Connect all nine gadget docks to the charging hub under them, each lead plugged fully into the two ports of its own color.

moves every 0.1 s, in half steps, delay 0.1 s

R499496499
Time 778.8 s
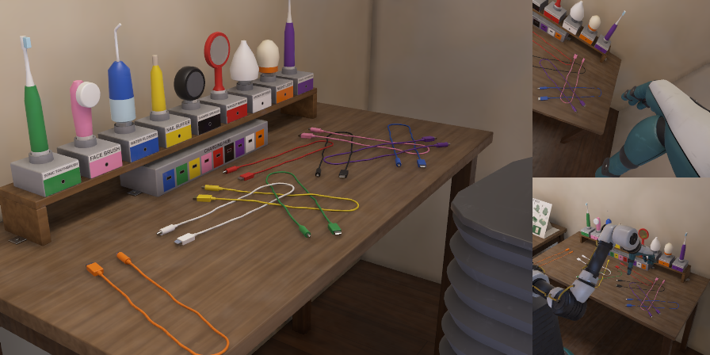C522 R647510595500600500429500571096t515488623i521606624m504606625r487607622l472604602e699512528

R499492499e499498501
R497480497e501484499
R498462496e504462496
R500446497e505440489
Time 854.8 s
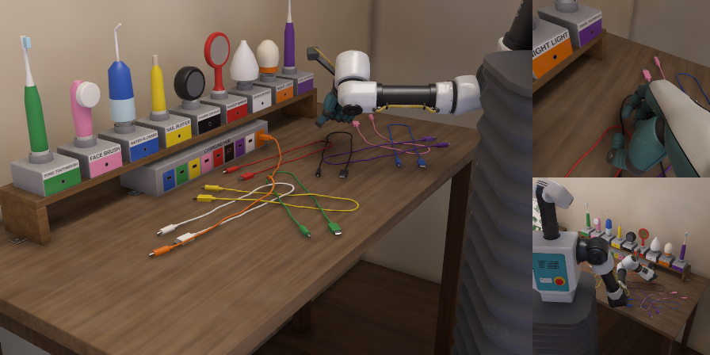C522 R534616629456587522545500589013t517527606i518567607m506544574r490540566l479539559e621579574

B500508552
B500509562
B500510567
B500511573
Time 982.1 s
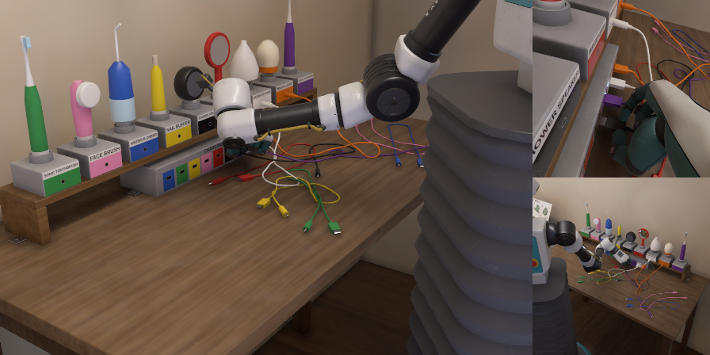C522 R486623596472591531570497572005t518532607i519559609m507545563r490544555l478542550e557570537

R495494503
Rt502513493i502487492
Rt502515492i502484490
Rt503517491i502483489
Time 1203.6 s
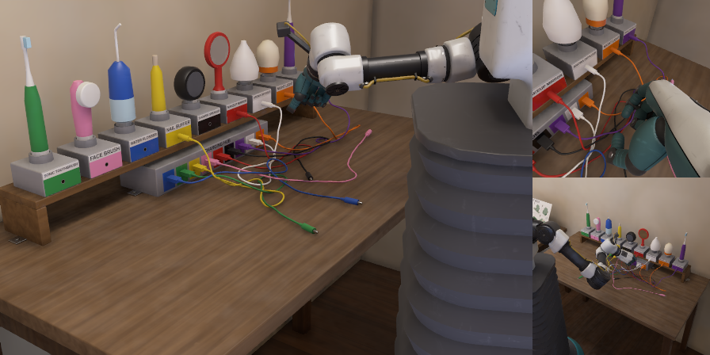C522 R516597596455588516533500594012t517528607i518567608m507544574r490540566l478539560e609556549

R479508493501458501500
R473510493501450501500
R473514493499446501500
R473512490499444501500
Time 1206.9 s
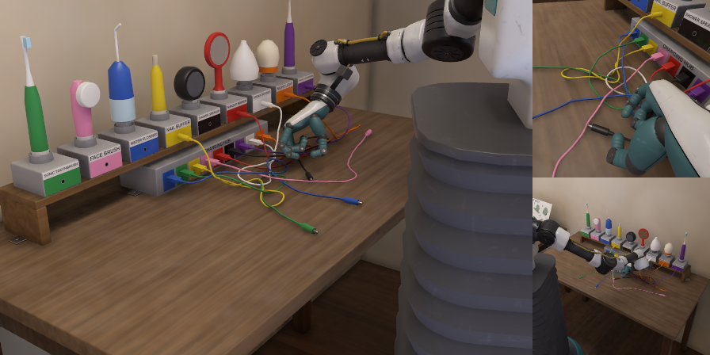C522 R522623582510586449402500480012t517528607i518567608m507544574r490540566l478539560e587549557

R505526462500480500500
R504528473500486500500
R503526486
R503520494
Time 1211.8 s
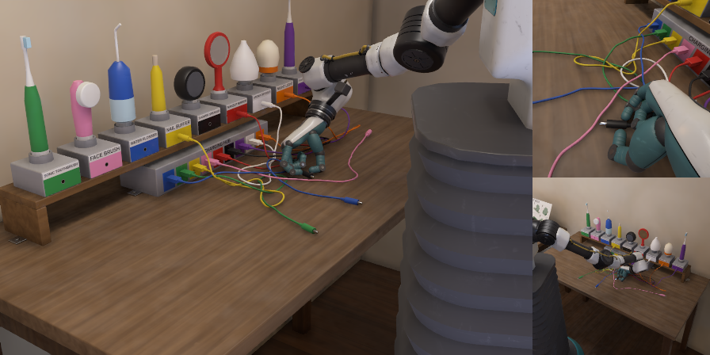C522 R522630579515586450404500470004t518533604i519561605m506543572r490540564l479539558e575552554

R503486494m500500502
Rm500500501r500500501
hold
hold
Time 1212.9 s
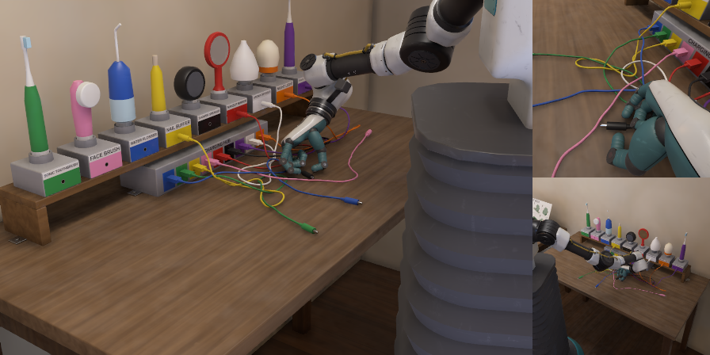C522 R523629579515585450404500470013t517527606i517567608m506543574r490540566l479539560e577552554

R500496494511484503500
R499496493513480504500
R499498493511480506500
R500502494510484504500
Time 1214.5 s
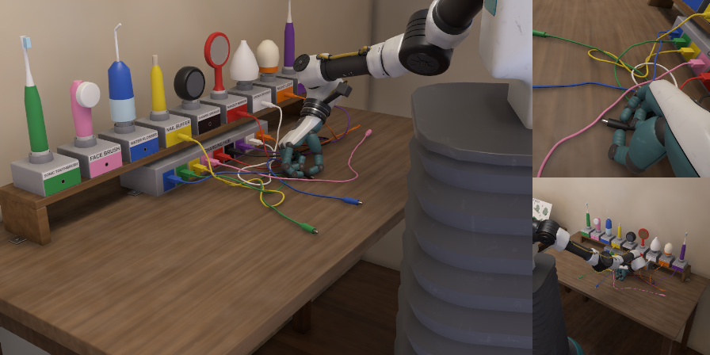C522 R522631578519591463411500454004t517532606i518560608m506543574r490540566l479539560e577553553

Rt500503500i500495500
R501496496t500501500i500499500
R501498496t501502498i501497497m500500499r500500499l500500499
Rt501506496i501494495m500500497r500500497l500500497
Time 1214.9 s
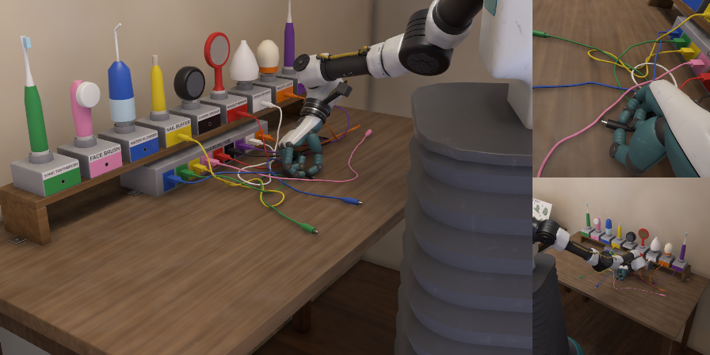C522 R522631578519591463411500454001t517534607i518556609m506543574r490540566l479539560e577553553

Rt501508496i502491495l501500497
Ri501492496m500500497r500500497
Rt501509496i502491496m500500497r500500497l501501497
R501498496m500500497
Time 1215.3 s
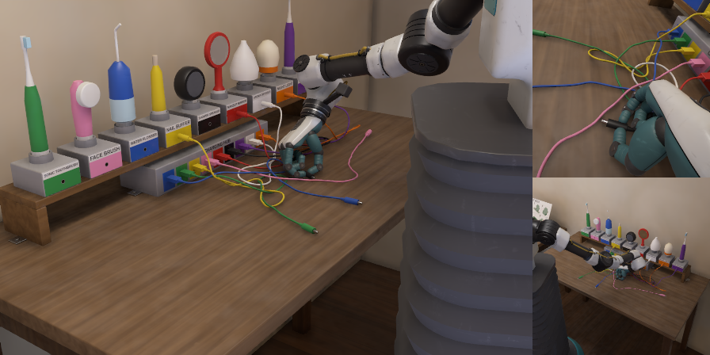C522 R522631578519591463411500454000t518534606i519555607m506543571r490540563l479539557e576553553

Rm500500497r500500497
Rt500509496m500500497r500500497l500500498
hold
Rm500500497r500501497l500500498
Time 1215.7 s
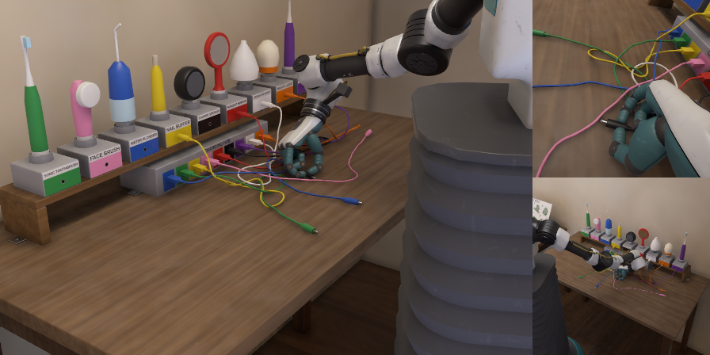C522 R522631579519591463411500455000t518535606i521555608m506543568r490540560l479540554e576553553

hold
hold
R503478497t501514492i501487491m500501498r499502499l500501499
R500456497501502499500t502520488i502482487
R494436494501514499500t502519489i502483489
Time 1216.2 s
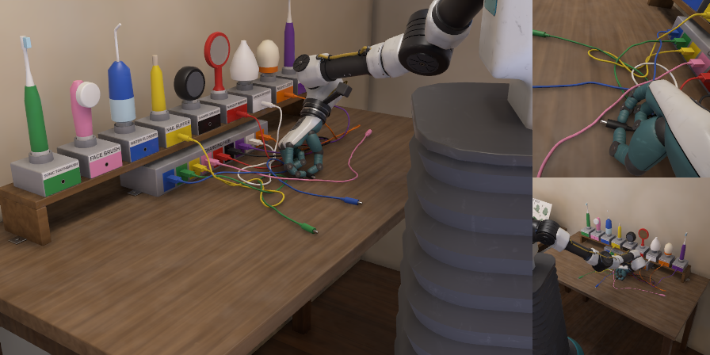C522 R522629579519591463411500455000t518535606i520555608m506544564r490542557l479540552e581552554

R487430487500528500500t502515492i503486492m500501498r500501499l500501499
R479442479499544501500t501510495i502489494r500501498
R470462476499554501500t501512493i503487492r500501499
R469476474499560501500t501515492i503486491
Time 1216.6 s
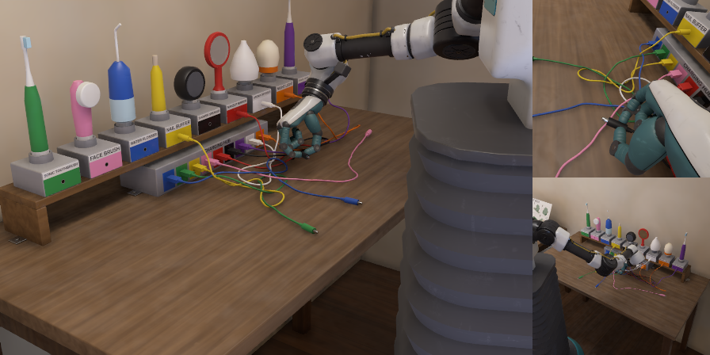C522 R519618577513591461404501471000t518535606i519555608m506545562r490543556l478542551e595546559

R470480476500560500500t501514492
R476484479500556500500m500500501
R480486483499552501500t502516490i504484489
R485486484499548501500t501513493i503487492m500500499r500501499
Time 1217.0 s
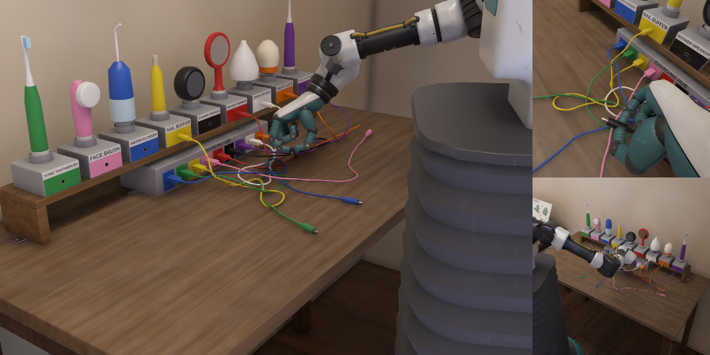C522 R513614572497591459401501510000t518536606i519555608m506545562r490543556l478542551e607538563

R489486486499544501500t501509495i502490494m500500499
R490486487500542500500
R493488487500542500500t501511494i503488493m500500501
R494488489500542500500t501512494
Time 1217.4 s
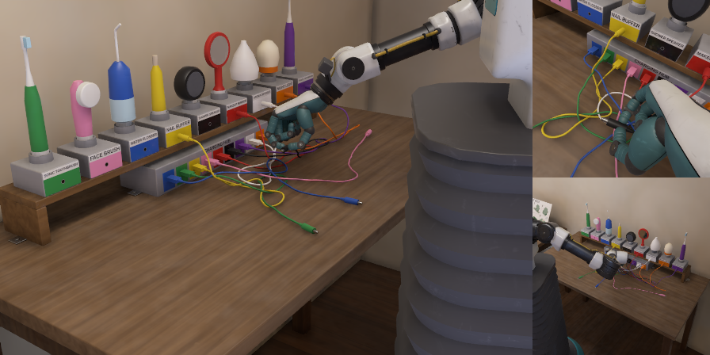C522 R510612570484591461409501540000t518535606i519555608m506545561r490544555l478542550e613537561

R496486490499544501500t501511494
R497486491500550500500i502489494r500500501
R497484491501556501500t500509495i502490494
R499482493501560501500t500511494i502489493
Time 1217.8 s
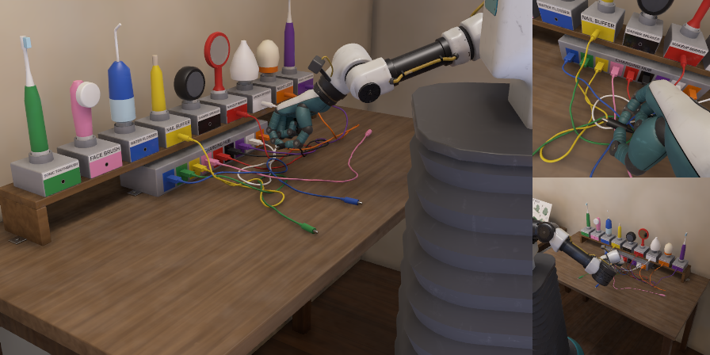C522 R509610568473591468425501566000t518535606i519555608m506545562r490544555l478542550e618543556

R499482493501560501500t501513493i500487492
R500482494500560500500t502515491i502485490
R500484497500560500500t503517490i503484489
R496484501500560500500t503519489i504482487
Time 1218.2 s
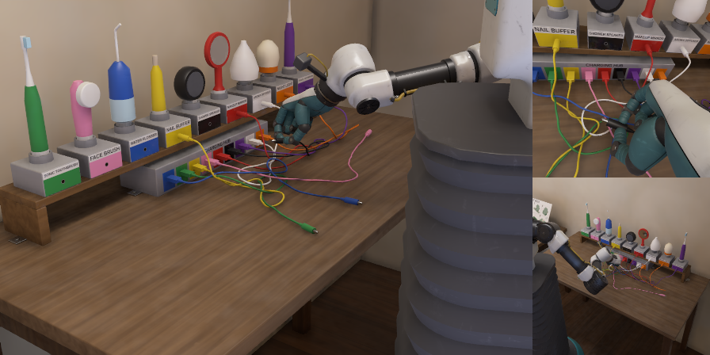C522 R509607568461590482459500591000t517535606i519555608m506545562r490544556l478542550e619557544

R487484504500560500500t503521487i505481485
R479484510500560500500i505481485
R470484515500560500500
R460486520501560499500
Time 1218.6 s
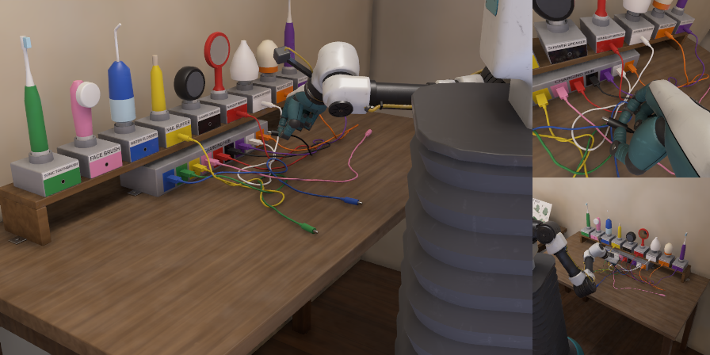C522 R507604570456590499499500600000t518536606i519555608m506545562r490544556l478542550e607572529

R453486524500560497500
R446486528500560497500
R440486531500558500500t502518489i504482487
R439498532501550501500t502519488i504481486
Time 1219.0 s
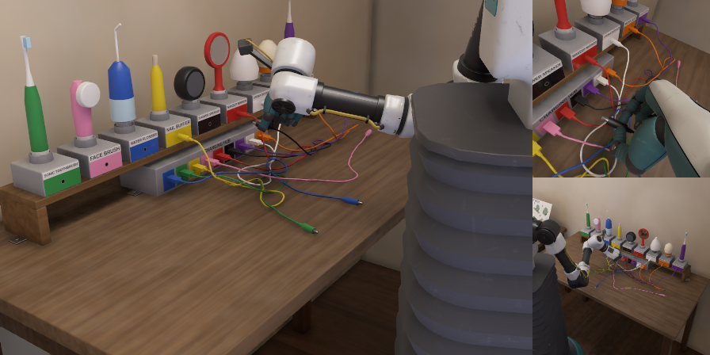C522 R499601576460590517541501591000t518536606i519555608m506545562r490544556l478542550e582578518

R439518535501538499500t502518489i504482487
R447528532501524499500t501514492i503486490m500500499r500500499
R457524528t501513493i503486491
R474516517t501515491i503484489m501500500
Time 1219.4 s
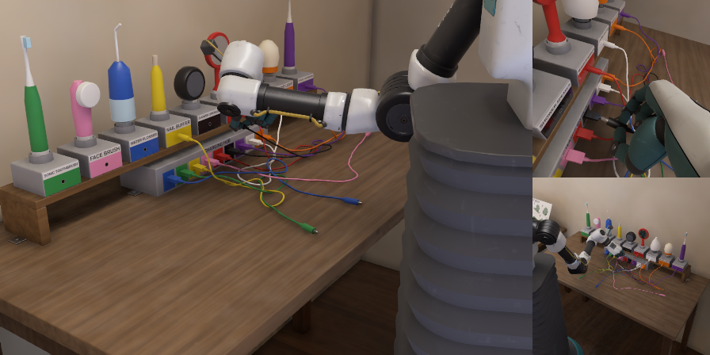C522 R486605584467590528566500575000t518536606i519555608m506545562r490544556l478542550e556571517

R490506507t502517490i504483488m500500501
Rt502516491i504484489
Rt501512494i502488492m500500499
Rt501509496i502490494m500500499
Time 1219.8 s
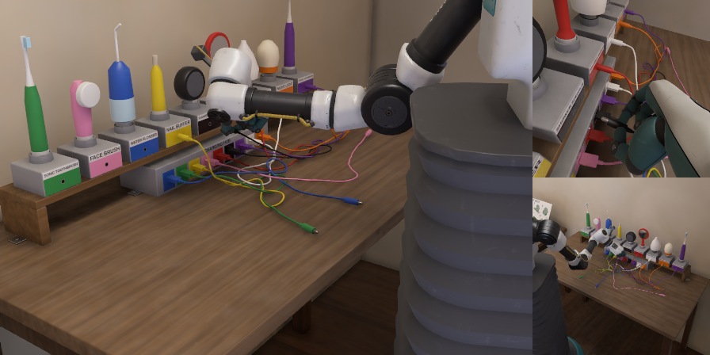C522 R483607586467590528566500575000t518536606i519555608m506545562r490544555l478542550e555570517

hold
Rt501509495m500500501
R501496499
hold
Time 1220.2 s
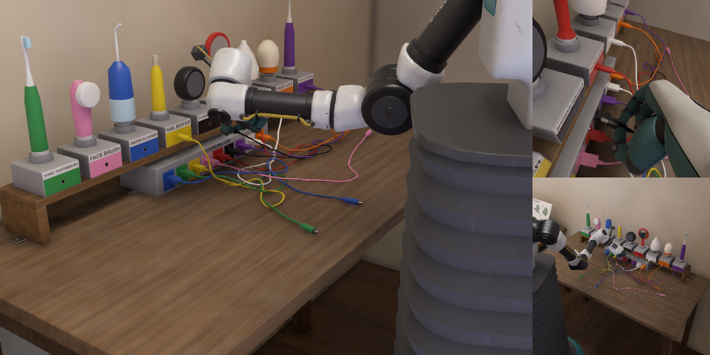C522 R483607586467590528566500576000t518535606i519555608m507545562r490544555l478542550e555570517

R501496499
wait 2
R491496506499496499500
R482494513497492497500
R476492518497490497500
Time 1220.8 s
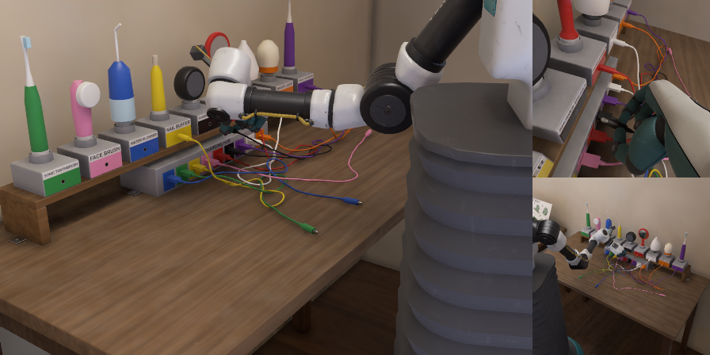C522 R481607587467591527564500577000t518535606i519555608m507545562r490544555l478542550e553569518

R476494518497490497500
R480494517499492499500
R483492514499492499500
R487494510
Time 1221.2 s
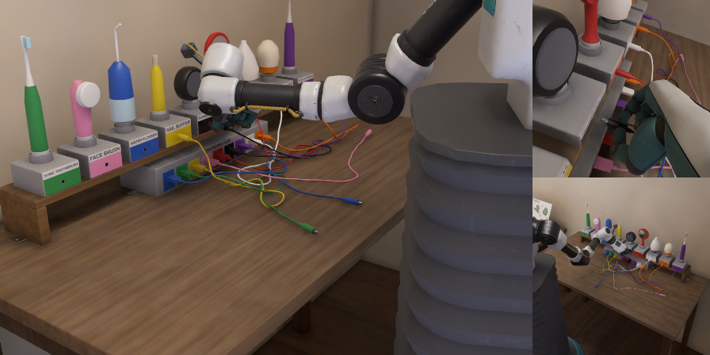C522 R477607591467592524559500581000t518535606i519555608m507545562r490544555l478542550e549566520

R490494504
R494496503
R494496503t501511495i502489493
Rt502513493i503487491
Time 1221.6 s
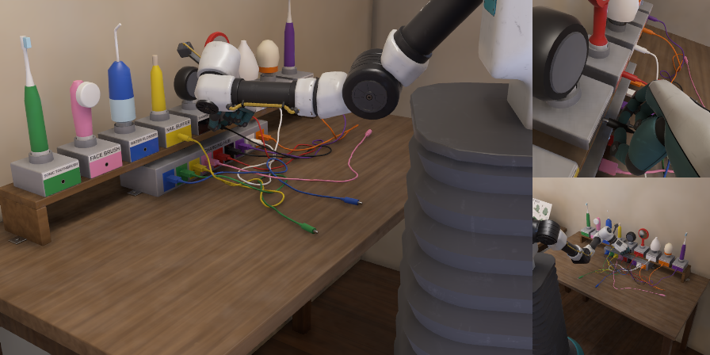C522 R476607592468592523558500581000t517535606i519555608m507545562r490544555l478542550e547564520

R494494500t502515492i502485489
Rt503517491i501483488
Rt504518489i503482486
Rt505520487i504480484
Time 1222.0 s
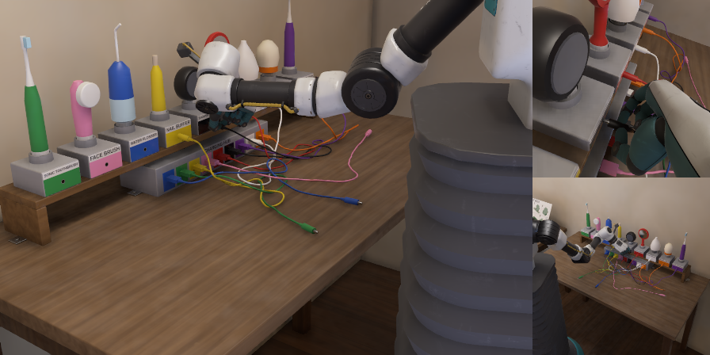C522 R475607592467592523558500581000t516536606i520555608m507545562r490544555l478542550e547564520

R500494497
R507494493i504480485
R514494489t504520488r499500500
R517496486t503518489i504482486
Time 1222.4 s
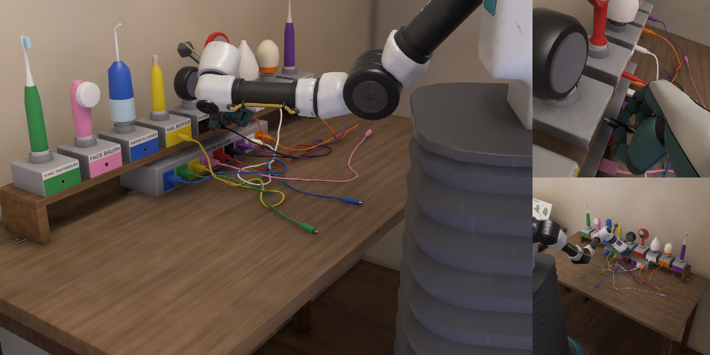C522 R476606591467592523558501582000t518536606i519555608m507545562r490544555l478542550e548565520

R516496487t502514493i503485490m500500499
Rt501509495i502489493r500500499l500501499
R504496496t501509496i502490494
Rl500500501
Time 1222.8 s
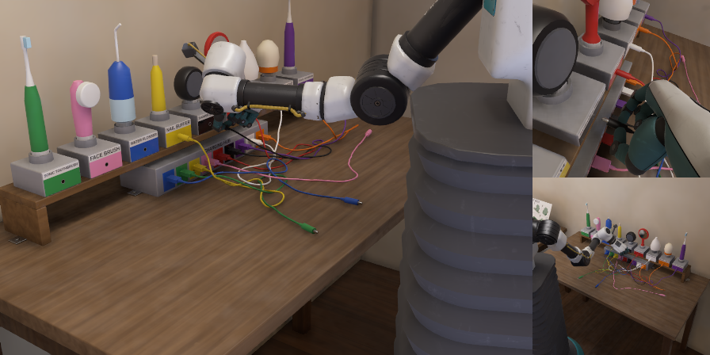C522 R478606590467592523558501582000t517535606i520555608m507545562r490543555l478542550e550567520

Ri500490493m500500501r500500501
hold
hold
hold
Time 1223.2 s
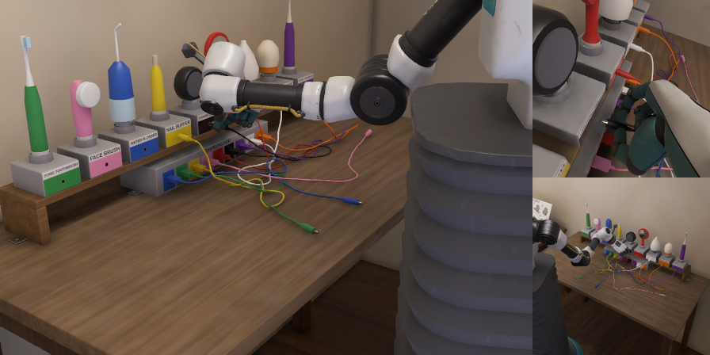C522 R478606590467592523558501581000t517535607i522555608m507545562r490543556l478542551e550567520

hold
R500500503497504500500t503510495
R497504506494510503500
R494504508491512503500
R494504508491510503500
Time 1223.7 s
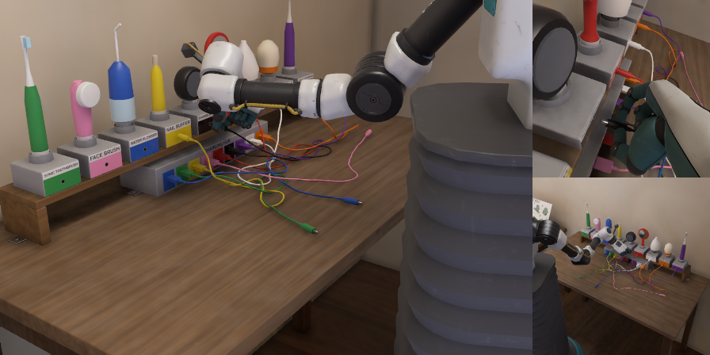C522 R478607591467592522561503579000t517535607i522555608m507545562r490543556l478542551e549565520

R496500507496506501500
R496498504
R496496501
R494496500
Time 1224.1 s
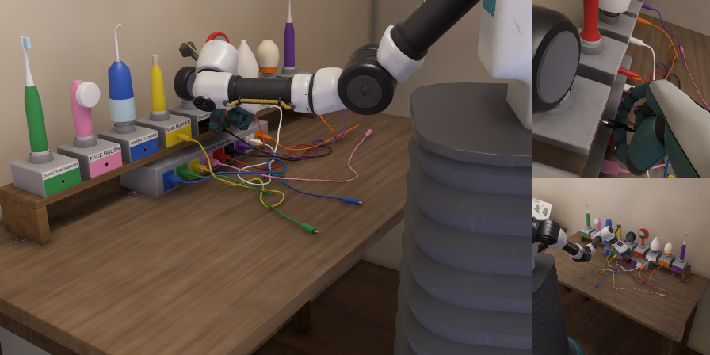C522 R476608593467592520564506576000t517535607i522555608m507545562r490543556l478542551e545563521

Rt504510495i499490493
R497494500t504511494i499489492
Rt504513493i500487492
Rt505516492i503486491
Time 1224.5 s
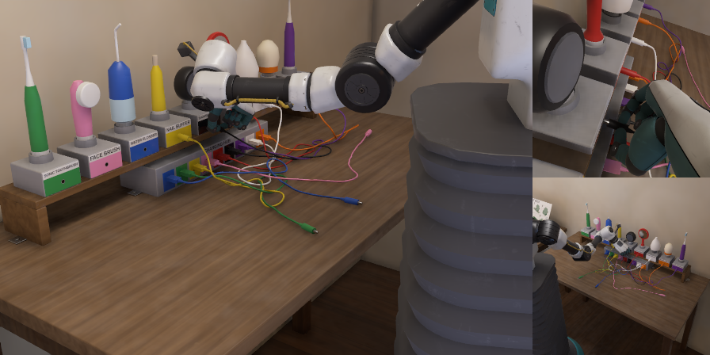C522 R475608593467592520564506577000t517535606i519555608m507545562r490543556l478542551e544562521

Rt505518490i503485489
R501494501t505521487i504482486
R500490500t506522487
R499486499
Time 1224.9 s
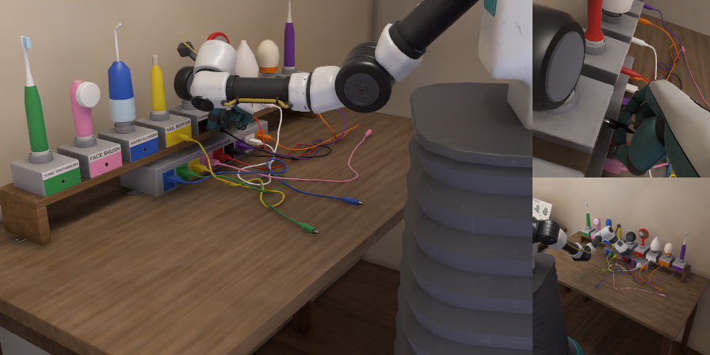C522 R475608592467592520564506577000t517535606i519555608m507545562r490543556l478542551e544562521

R497484500
R494484503t505521487
R491486506
R491488508
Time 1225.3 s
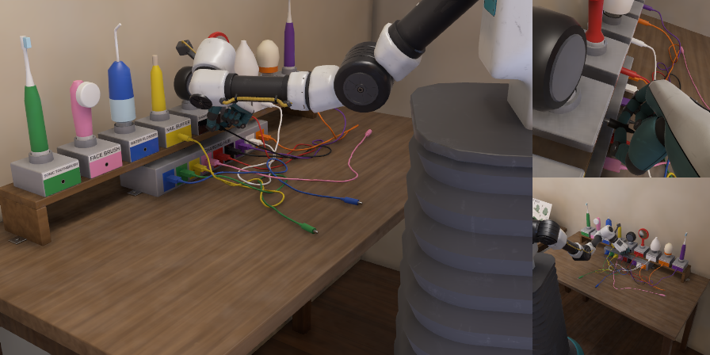C522 R475607592468592520564506577000t517535606i519555608m507545562r490543556l478542551e544561521

hold
hold
hold
R496490504
R493490504t506526481i506477480
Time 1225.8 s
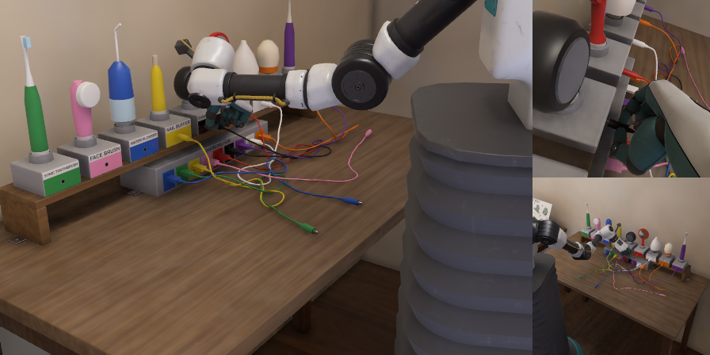C522 R474607593468593520564506577000t517535606i519555608m507545562r490543556l478542551e543560521

R490488504t507528479i507475478
R487488507
R489488506
R490488504
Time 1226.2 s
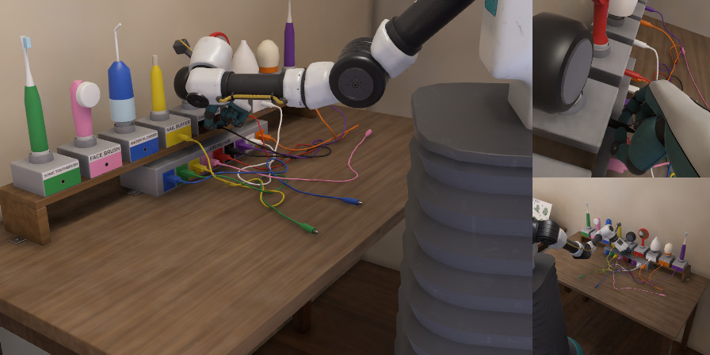C522 R473607593468593520564506577000t517536606i519555608m507545562r490543556l478542551e542560521

hold
hold
R494492503
R497492503
R494492503
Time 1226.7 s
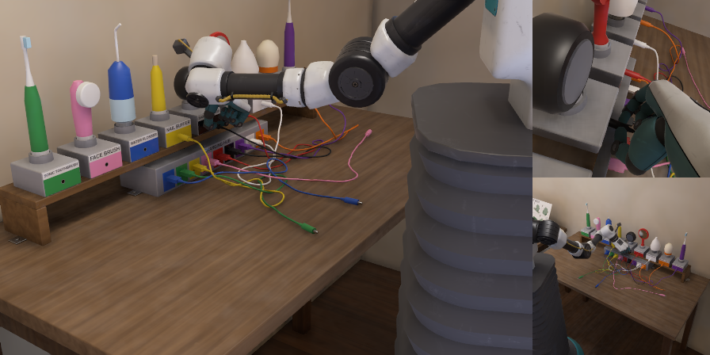C522 R473607593468593520564506577000t517536606i519555608m507545562r490543556l478542551e541559521

R491492506
hold
hold
hold
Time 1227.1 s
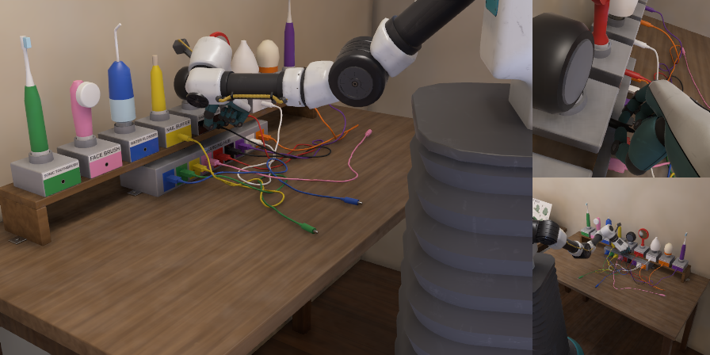C522 R473607593468593520564506577000t517536606i519555608m507545562r490543556l478542551e541559521

R493492504t503515491i503485490
R496494501t501500500i500499500
R499494499t500498500i500502500
R500496497500500500500t500495501i499504500
R504498496t500492501i499508499m500499503r500499502l500500501
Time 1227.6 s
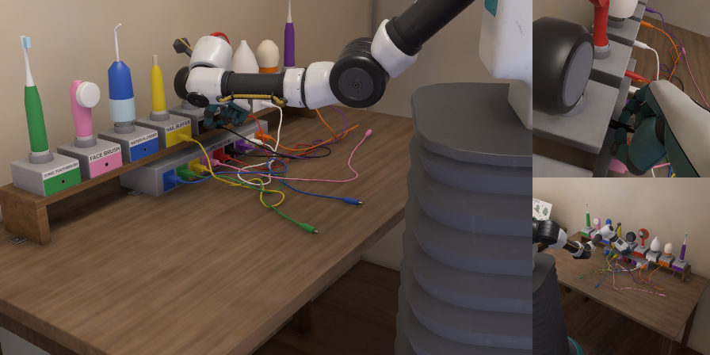C522 R473606593467592520564506577002t517535606i518557609m507545562r490543556l478542551e542560521

R509494492t501493501i499508499m500499506r500498506l501498505
R516476487t501498499i500505499r500499504l501499503
R524458482500498500500t501502499m500500506r500497504l501498505
R537442475501492499500i500499500m500500506r500498504l501499504
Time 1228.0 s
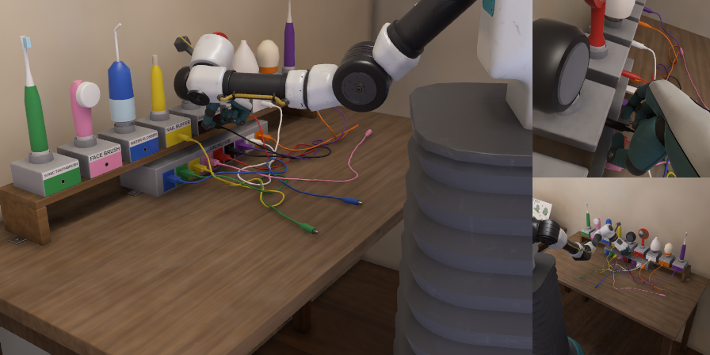C522 R475603591467592520564506577010t517529606i518565608m507544569r490541561l478540555e545562521

R547438465501484499500t500498500i500502500m500499505r500499505
R544454462501468501500
R534480466501452501500l500500501
R527502470501442501500m500500501l500500501
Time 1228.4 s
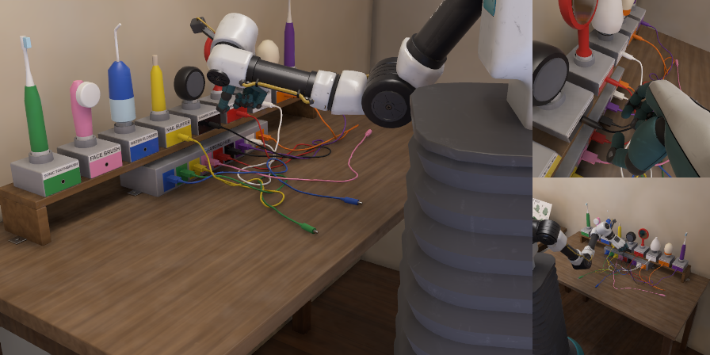C522 R483595584464592514546505588012t518527606i518567608m507543574r490540565l479539559e560570523

R521508473501440501500
R519510473501438504500
R517508475501438504500
R520510475501440504500
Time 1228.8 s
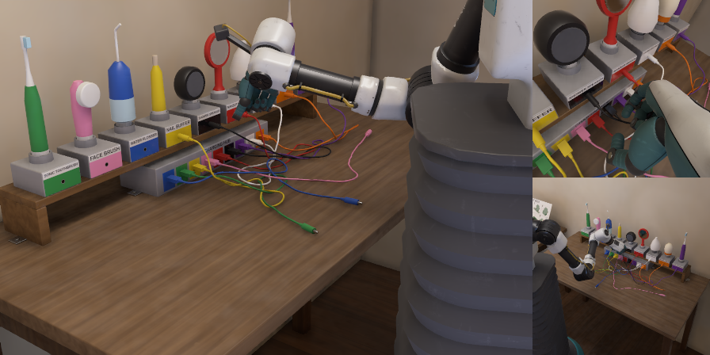C522 R487597579460591500511505599013t518527606i518567608m507543574r490540566l478539559e575573526

R519510473500440503500
R517510475500440503500
R517510475500440503500
R517510475499440504500
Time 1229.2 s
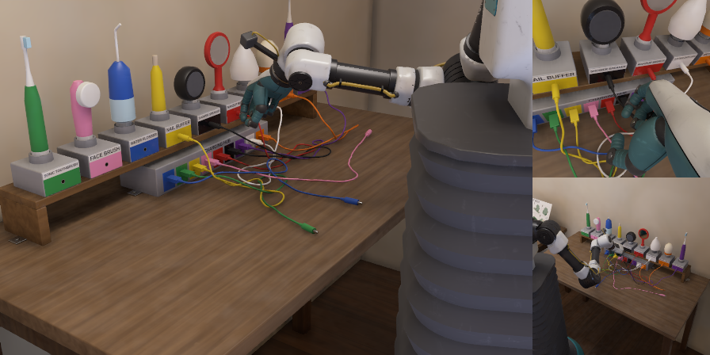C522 R491600573462591482463504593013t518527606i518567608m507543574r490540566l478539559e597567539

R519510476499440504500
R521510476499440504500
R524510476499440504500
R527510476497440503500
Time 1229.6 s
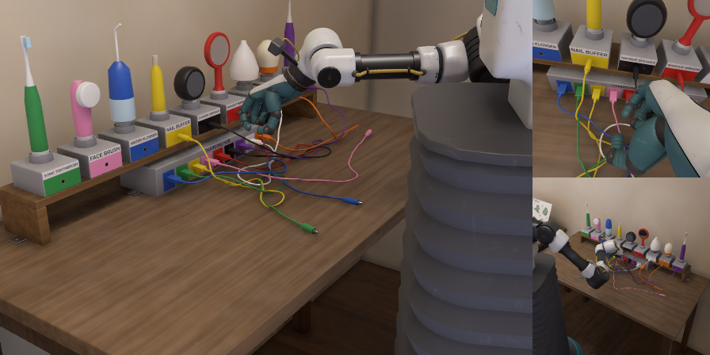C522 R495602568470590468432503573013t518527606i518567608m507543574r490540566l478539559e605558548

R530510479497442503500
R533510479497442503500
R536510479499442501500
R540510478499440501500
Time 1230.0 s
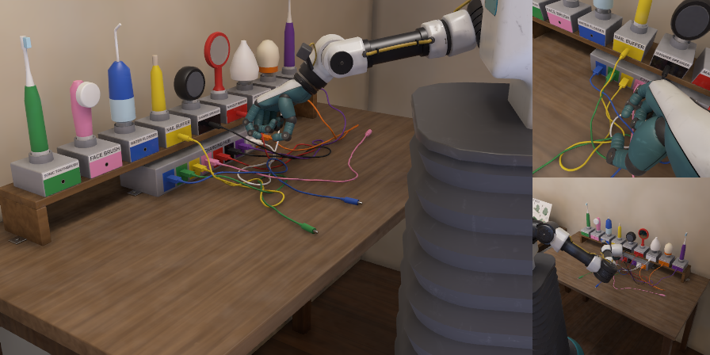C522 R502605563484589457408502539013t518527606i518567608m507543574r490540566l478539559e610544558

R545512478499440501500
R545510475496440501500
R547508473496438501500
R547508471496438501500
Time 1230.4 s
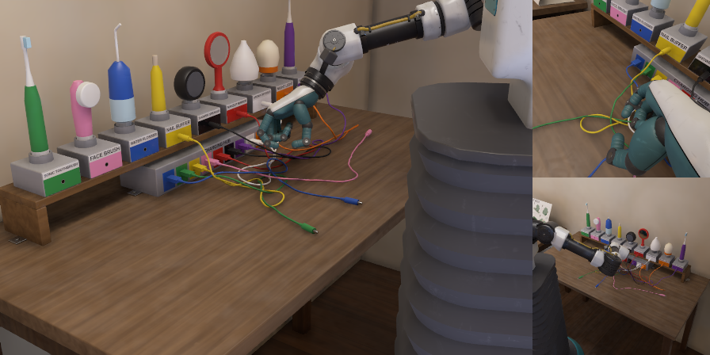C522 R513608557504588453400501494013t518527606i518567608m507543574r490540566l478539559e607536564

R550510471497438500500
R548510472496438499500
R548510472496438499500
R547510471496438499500
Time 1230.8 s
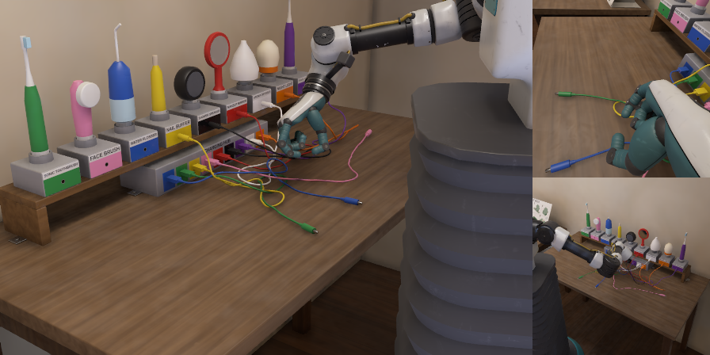C522 R524611552524587456412500453013t518527606i518567608m507543574r490540566l478539559e603543561

R548512469499438499500
R547516471499442499500
R545524472497444497500
R531534480499460499500
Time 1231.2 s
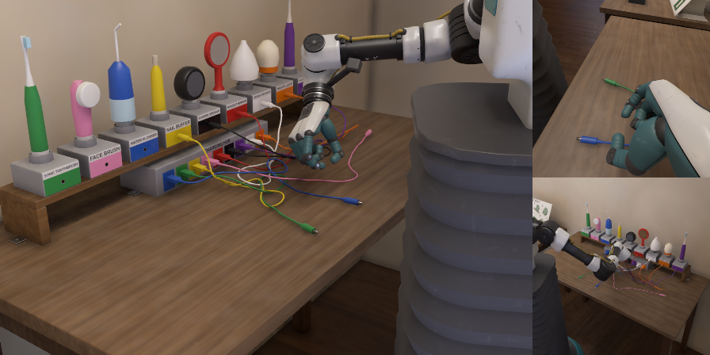C522 R533614548538586467435500424013t518527606i518567608m507543574r490540566l478539559e599549557

R514544489500480497500
R504534496501494499500
R500514497
hold
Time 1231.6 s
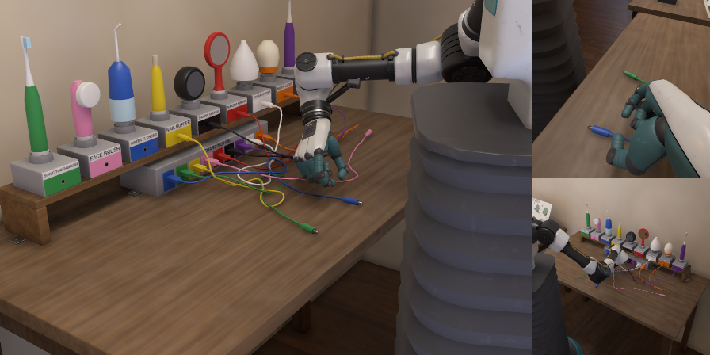C522 R536621546543586472446500416013t518527606i518567608m507543574r490540566l478539559e595558550

hold
R516510490503498506500
R528522483507498510500
R528530483507498510500
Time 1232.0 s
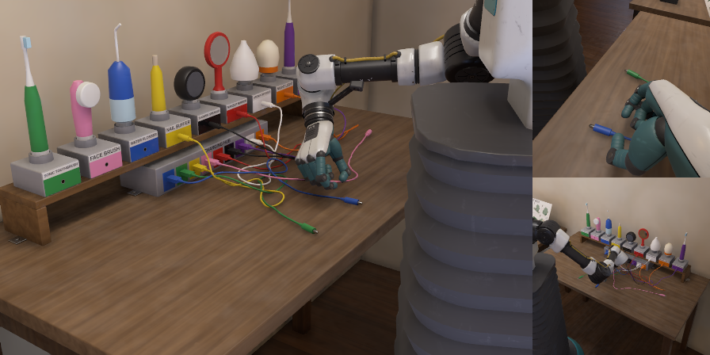C522 R538623545541587474447500415013t518527606i518567608m507543574r490540566l478539559e596558550

R518530487506498509500
R509528492
R501522496
R499512499
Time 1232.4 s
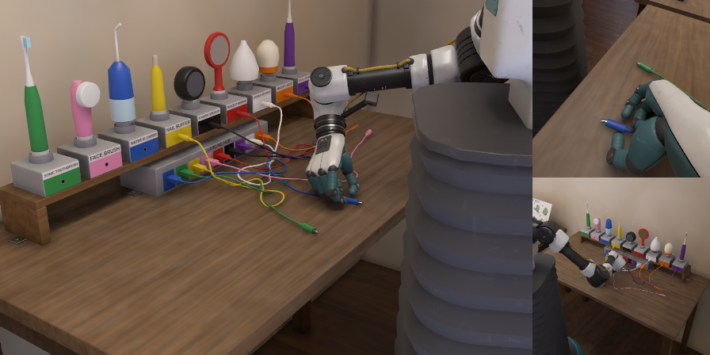C522 R541630543537590477448500415013t518527606i518567608m507543574r490540566l478539559e601559548

hold
hold
R500498497t499505500i500495500
hold
Ri500495500
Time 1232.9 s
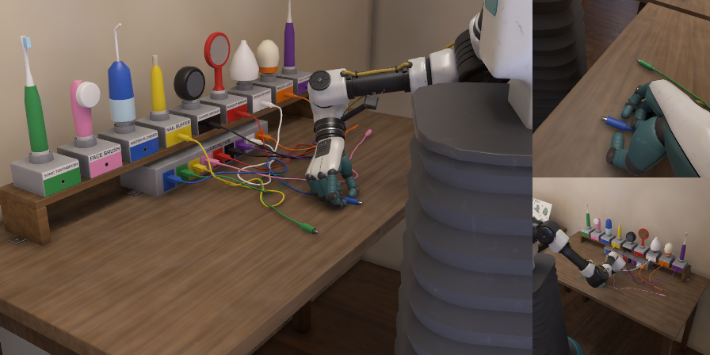C522 R541631543538590477448500415008t518530606i518563608m507543574r490540566l478539559e601560547

Ri501495500
Ri501495500
Rt500502500i501495500
Rt500503500i500495500
